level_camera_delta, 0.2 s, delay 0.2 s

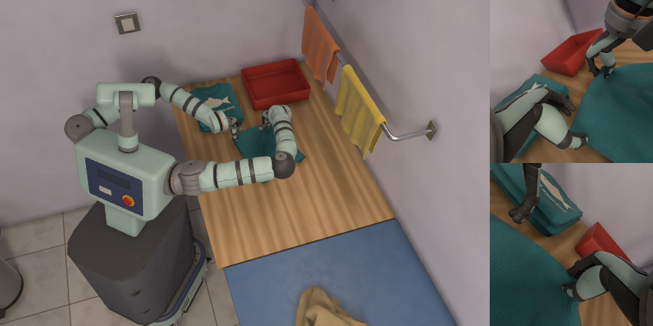R 90 1439 1202, 0 100 0, -29 0 96, 3, tips 12 34 103, 19 48 105, 4 51 105. L -36 1412 1139, 28 96 -10, -10 -7 -99, 42, tips 13 -12 104, 18 -67 105, 4 -67 105. Base. Camera 2265, 0 82 57, 100 0 0

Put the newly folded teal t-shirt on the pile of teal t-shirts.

R500500500500500500497t503518492i498488495m500494497 L508510508502493498501t500500500i500500500m500499500 B500500500
